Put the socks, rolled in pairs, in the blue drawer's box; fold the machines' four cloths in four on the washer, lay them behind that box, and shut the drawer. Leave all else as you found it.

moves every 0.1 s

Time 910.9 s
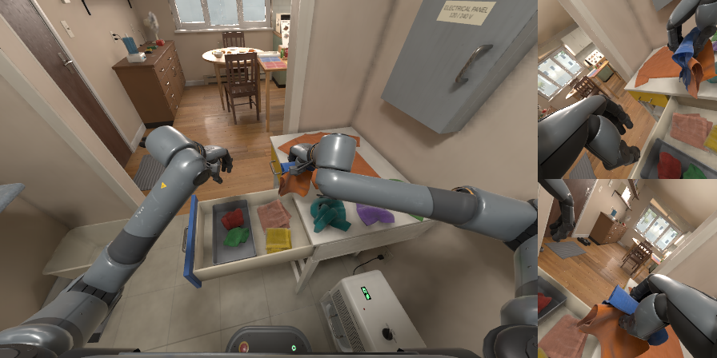C546 R522602357496598518474482595003t518539623i525559624m506559624r487555621e610565281 L462600352503600509470510405031t517477624i526429625m506429625r485429621e408608267 E500546

hold
hold
R490506507501501500500
R480512514502502501500
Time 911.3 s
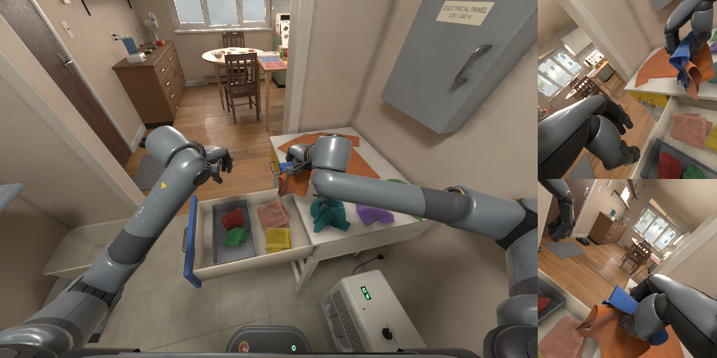C545 R519604359496598519476481595003t518539623i525559624m506559624r487555621e609566282 L462600352503600509470510405031t517477624i526429625m506429625r485429621e408608267 E500546

R476515517502503501500
R477515517503503501500
R478515516503503501500
R480516515503503501500
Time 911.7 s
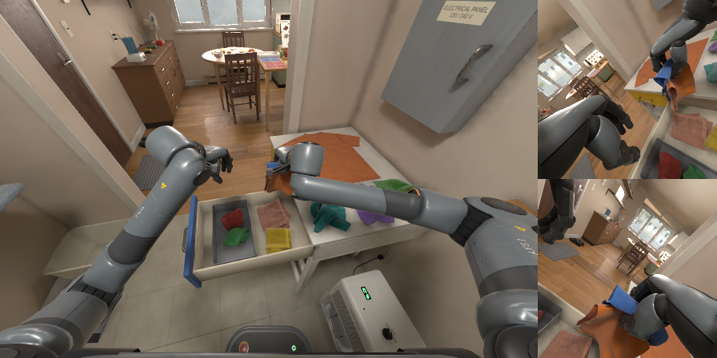C546 R510611366495597522480477595003t518539623i525559624m506559624r487555621e599574289 L462601352503600509470510405031t517477624i526429625m506429625r485429621e408608267 E500546

R484518515503502501500
R487521515503502501500
R490523514503502500500e485511505
R491524514503501500500e486510504
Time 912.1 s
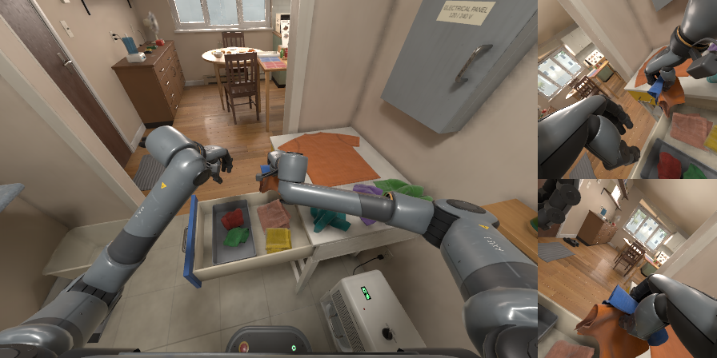C546 R504620373496596526483473595003t518539623i525559624m506559624r487555621e591580293 L462601352503600509470510405031t517477624i526429625m506429625r485429621e408608267 E500546

R491523514503501501500e486511503
R492524513503502501500
R492525513503502501500
R493526512503501501500
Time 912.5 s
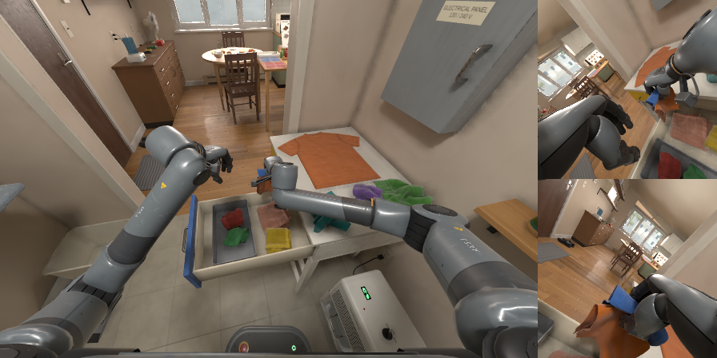C546 R500631379495595530486469594003t518539623i525559624m506559624r487555621e584585294 L462600352503600509470510405031t517477624i526429625m506429625r485429621e408608267 E500546

R495529509
R497532507502501501500e488513497
R499534505503501501500e489513496
R500535504503500500500
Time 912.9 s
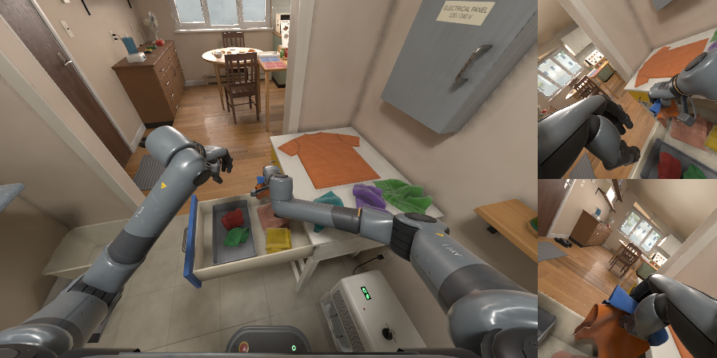C546 R499644382495594533487467593003t518540623i525559624m506559624r487555621e579591292 L462601352503600509470510405031t517477624i526429625m506429625r485429621e408608267 E500546

R500535504503500500500
R500533504
R500520502
hold
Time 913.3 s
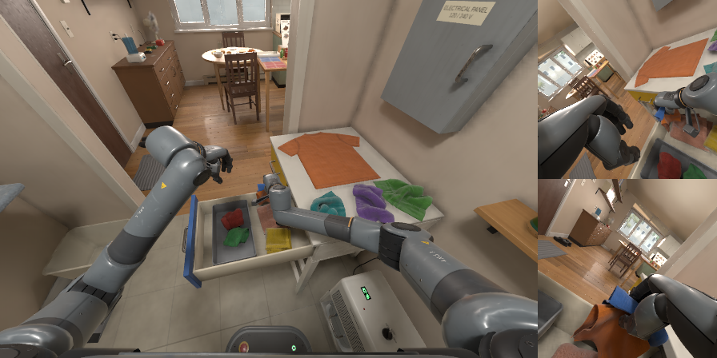C546 R499657383495594535487465593003t518540623i525559624m506559624r487555621e574597290 L462601352503600509470510405031t517477624i526429625m506429625r485429621e408608267 E500546

R500499500501500501500
hold
hold
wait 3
R499499500
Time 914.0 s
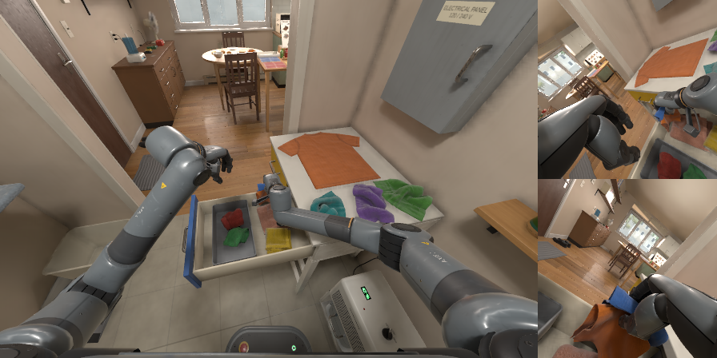C546 R499657383495593536487464592003t518540623i525559624m506559624r487555621e574597290 L462601352503600509470510405031t517477624i526429625m506429625r485429621e408608267 E500546

hold
hold
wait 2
R501504506
R501509512501500500500
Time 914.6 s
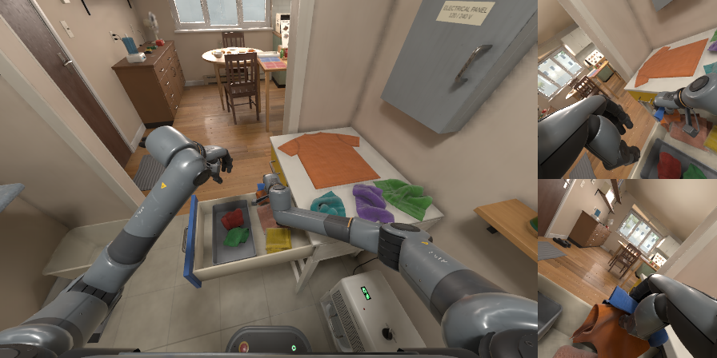C546 R499658384494593536487464592003t518540623i525559624m506559624r487555621e573598290 L462601352503600509470510405031t517477624i526429625m506429625r485429621e408608267 E500546

R500512512502500500500
R499512507
R500510499e497502499
R502506492e505501498
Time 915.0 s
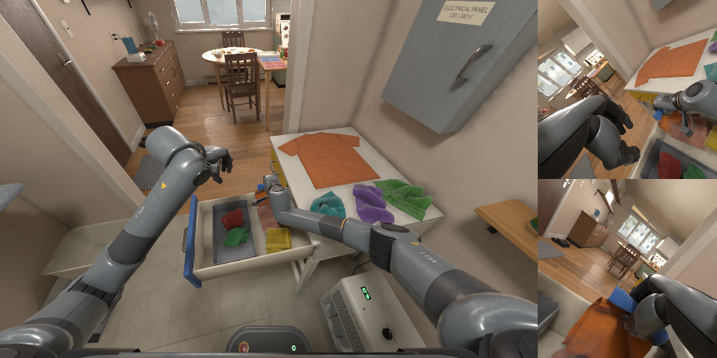C546 R499662387494593537487462592003t518540623i525559624m506559624r487555621e569599290 L462601352503600509470510405031t517477624i526429625m506429625r485429621e408608267 E500546

R504504488m500493497
R503504485t499500500i500499500m500499500
R502505484t500508497i500494498m500497499
R502506484t501517493i499489496m500495498
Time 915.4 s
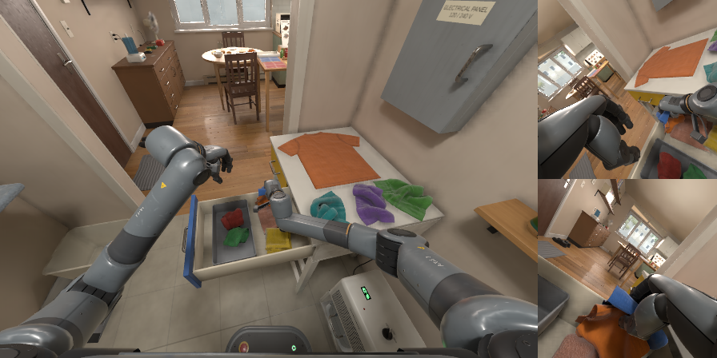C546 R500664381494593537487462592004t518539623i525560625m506559624r487555621e573600287 L462600352503600509470510405031t517477624i526429625m506429625r485429621e408608267 E500546

R503507483t502521491i499487495m500494497
R503508484
R502505490
hold
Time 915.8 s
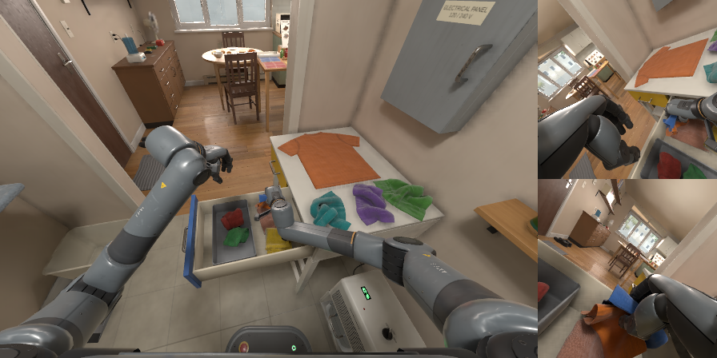C546 R501667375494593538487462592003t518540623i525559625m506559624r487555621e575603284 L462600352503600509470510405031t517477624i526429625m506429625r485429621e408608267 E500546

hold
hold
R499500500
hold
R500500500
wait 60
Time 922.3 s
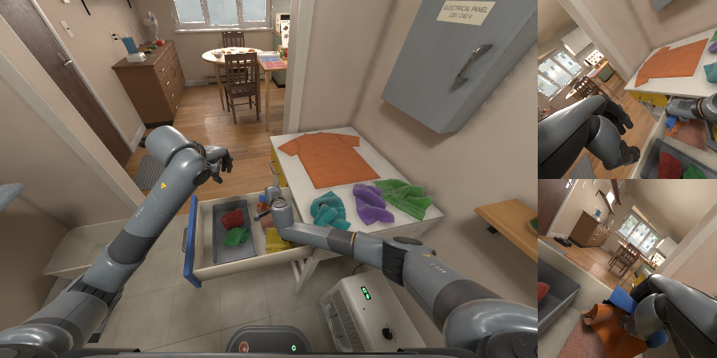C546 R501667375494593537487462592003t518540623i525559625m506559624r487555621e575603284 L462600352503600509470510405031t517477624i526429625m506429625r485429621e408608267 E500546

R501505492
R503511484e505503494
R503514482499500500500
R503514484
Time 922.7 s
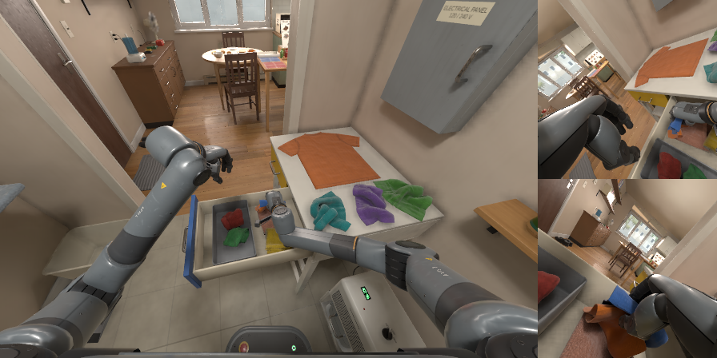C546 R501671370494593537487463592003t518540623i525559625m506559624r487555621e577604282 L462601352503600509470510405031t517477624i526429625m506429625r485429621e408608267 E500546

R503517485498500499500
R502517486498500499500
R501517488498500500500
R502516490498500500500
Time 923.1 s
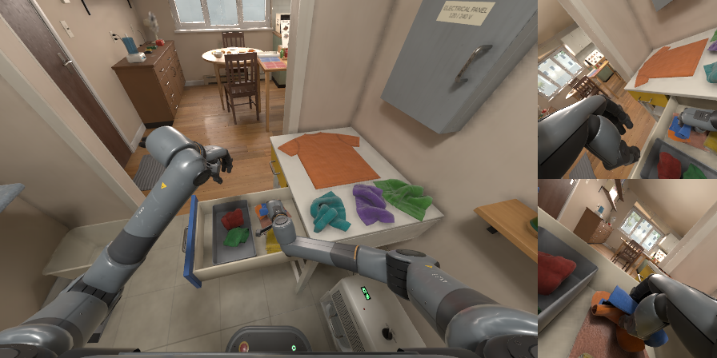C546 R503679363495594535487465593003t518540623i525559625m506559624r487555621e577607278 L462601352503600509470510405031t517477624i526429625m506429625r485429621e408608267 E500546

R501513493498500500500
R501510495498500500500
R500505497
R500502499
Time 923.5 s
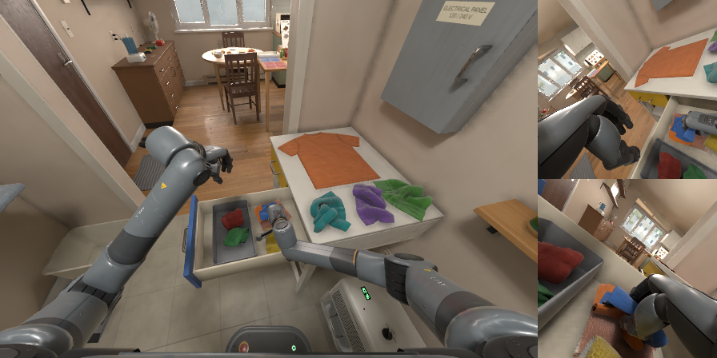C546 R503683361495595532487467594003t518539623i525559625m506559624r487555621e576608277 L462601352503600509470510405031t517477624i526429625m506429625r485429621e408608267 E500546

hold
hold
R500500499499500500500
R500499498498500499500t501514495i499491497m500496499r500501500
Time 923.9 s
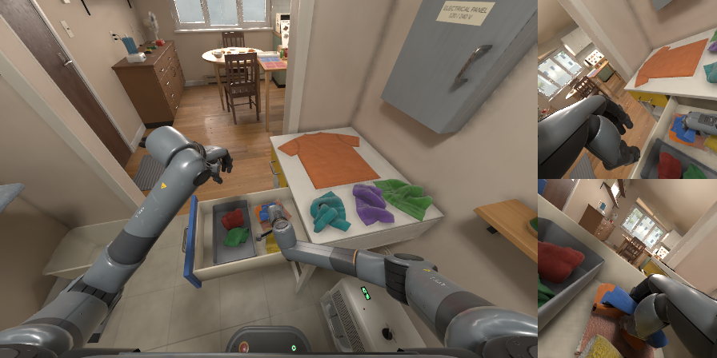C546 R503683361495595531487468594003t518539623i525559625m506559624r487555621e576608277 L462601352503600509470510405031t517477624i526429625m506429625r485429621e408608267 E500546

R501499498497500499500t500503499i500497499m500499500r500504500
R501499498496500500500t499494501i500501500m500502501r499506500e503495505
R500499497493500499500t499489501i501506500m500507500r499509500
R500498496490500498500t499493500i500503500m500503500r500503500
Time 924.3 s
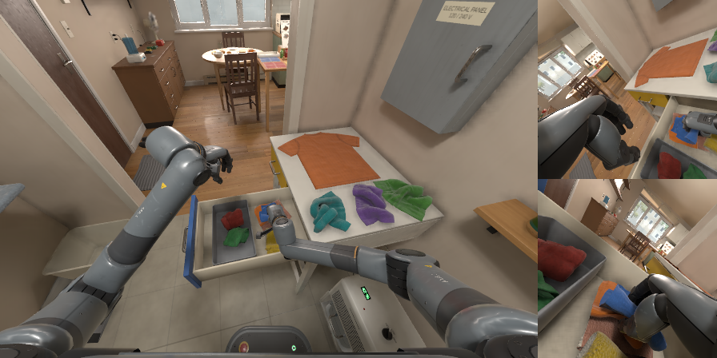C546 R503683359497597523486477596014t517532624i525562624m506563625r486563621e577607279 L462601352503600509470510405031t517477624i526429625m506429625r485429621e408608267 E500546

R500497497490500498500t500491500i501506500m500506500r499506500
R500496497491500499500t500498500i500502500m500501500r500502500
R501497496493500499500t500494500i501507500m500506500r499507500
R501498496494500499500t500498500i500502500m500502500r500503500
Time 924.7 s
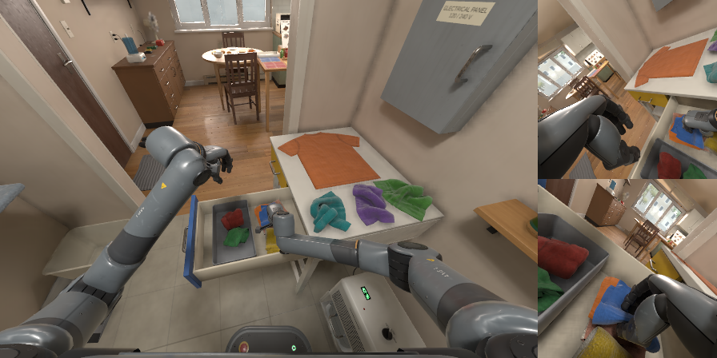C546 R504682358498599512486488598022t517527624i525566625m506566625r486566621e578604281 L462601352503600509470510405031t517477624i526429625m506429625r485429621e408608267 E500546

R500498495495499499500t500493500i501507500m500507500r499507500
R500498495496500499500t500498500i500502500m500502500r500502500
R501498495t500493500i501507500m500507500r499506500
R501498496499500500500t500490500i501510500m500510500r499510500
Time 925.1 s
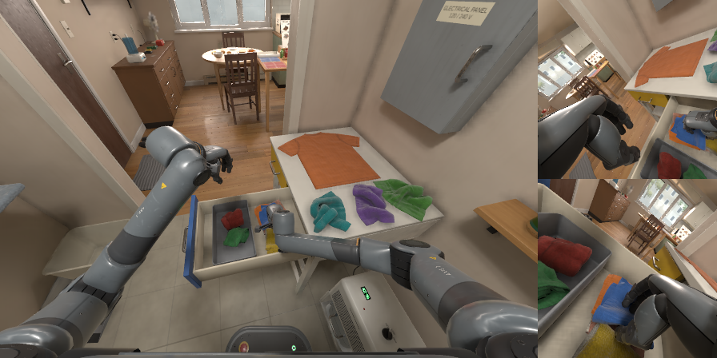C546 R504681355499600506486494599036t516521624i526573625m506573625r485573621e579603282 L462601352503600509470510405031t517477624i526429625m506429625r485429621e408608267 E500546

Rt500488500i501512500m500512500r499512500
Ri501508500
hold
hold
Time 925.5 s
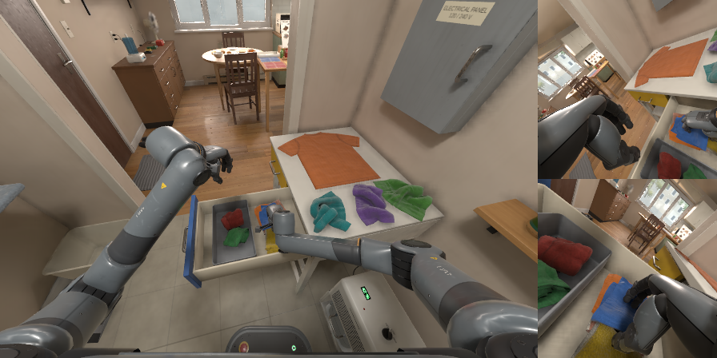C546 R504681355499600506486494599056t516511624i527583625m506583625r484583621e580603282 L462601352503600509470510405031t517477624i526429625m506429625r485429621e408608267 E500546

R500485500
R500471499e512489506
R501465499e514486507
R502465499500500500500e513487505
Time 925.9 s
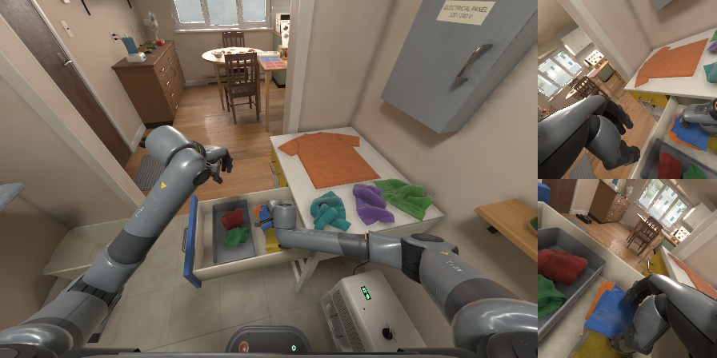C546 R504668355499600506486494599056t516510624i527583625m506583625r484584621e584599284 L462600352503600509470510405031t517477624i526429625m506429625r485429621e408608267 E500546

R502464499501500500500e513487503
R503463498502500500500e514487502
R505463497502500500500e514487501
R506462497502500500500e514486501
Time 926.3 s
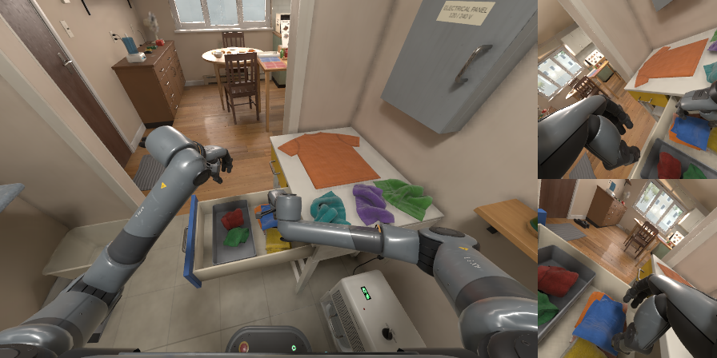C546 R506652354499600509486491599056t516510624i527583625m506583625r484584621e590593285 L462601352503600509470510405031t517477624i526429625m506429625r485429621e408608267 E500546

R508463498502499500500e515486500
R510465498502499500500e516486499
R515468499502499501500e518484497
R520470499502499500500e520483494
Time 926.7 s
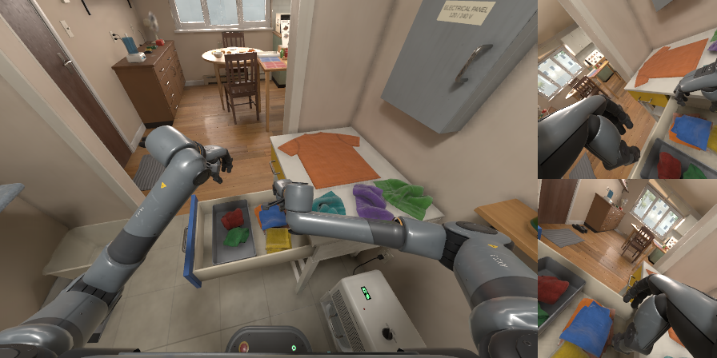C546 R512637353498599513485487598056t516510624i527583625m506583625r484584621e597586284 L462600352503600509470510405031t517477624i526429625m506429625r485429621e408608267 E500546

R523472500502499500500e522482491
R525474500502499500500e523480489
R526475500502499500500
R527474501502499501500
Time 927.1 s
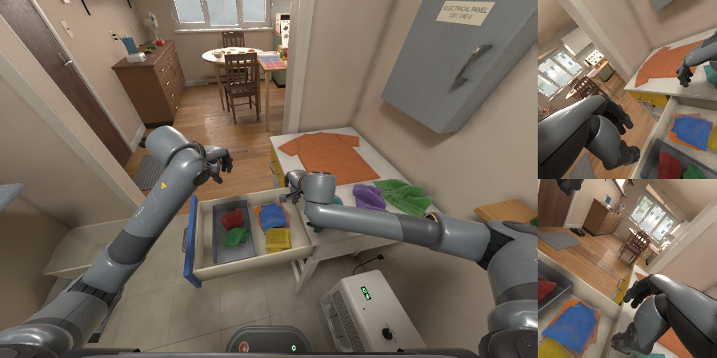C546 R522626354497599516483484597056t516510624i527583625m506583625r484584621e607578279 L462601352503600509470510405031t517477624i526429625m506429625r485429621e408608267 E500546

R526474500502499501500
R526474500502498500500
R526475500502498500500
R524476500502499500500
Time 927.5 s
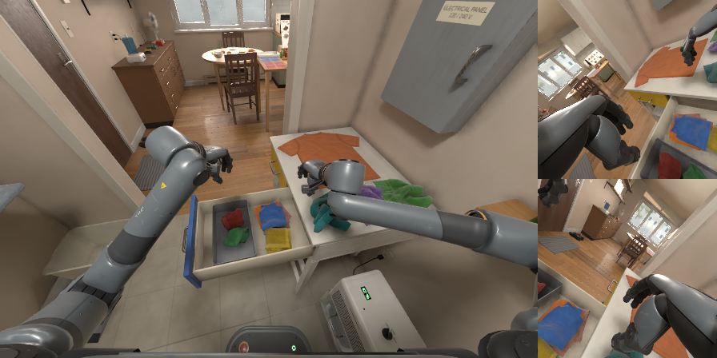C546 R533616354496598519481481596056t516510624i527583625m506583625r484584621e616568271 L462601352503600509470510405031t517477624i526429625m506429625r485429621e408608267 E500546

R515485500
R505495501
L499500500
hold
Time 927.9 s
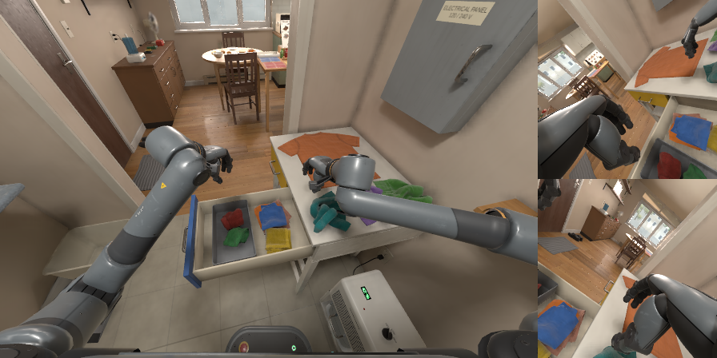C546 R537612354496598519481480596056t516510624i527583625m506583625r484584621e618564269 L462601352503600509470510405031t517477624i526429625m506429625r485429621e408608267 E500546

hold
hold
R500500499
R501500499 L501500500
